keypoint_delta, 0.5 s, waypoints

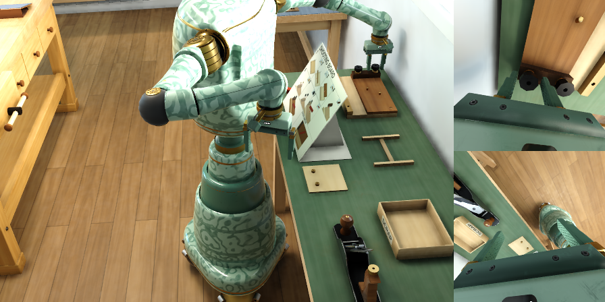R 79 859 1158, -1 100 1, -95 -1 32, 110. L 600 1083 2046, 0 100 0, -100 0 -5, 48. Base. Camera 1157, -3 59 80, 100 4 0

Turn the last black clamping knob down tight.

R500500500 L500500500536500442464500557 B500500500
